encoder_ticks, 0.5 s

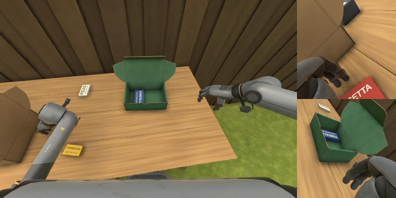R joints -16 96 -3 129 95 -33 -16, 456 -302 153, 3 4 -100, 70 71 5, 63, tips 17 7 124, 27 87 125, 6 87 125, -16 87 121. L joints -16 34 -4 114 -4 -98 95, 385 482 36, -1 0 -100, -5 -100 0, 82, tips 17 3 123, 28 -95 125, 6 -96 124, -17 -96 121. Torso joints 675. Base. Head -1 53. Camera 124 -1 641, 60 -1 -80, -1 -100 0
1870,3145,2013,3519,3128,1678,1866,63,17,7,124,27,87,125,6,87,125,-16,87,121,1870,2437,2007,3345,1998,934,3124,82,17,3,123,28,-95,125,6,-96,124,-17,-96,121,675,0,0,2048,2041,2655

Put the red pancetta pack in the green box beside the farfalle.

1871,3145,2012,3519,3127,1677,1866,64,17,7,124,27,87,125,6,87,125,-16,86,121,1865,2429,1992,3315,1986,970,3134,79,17,0,123,28,-93,125,6,-94,124,-17,-94,121,675,0,0,2048,2041,2655
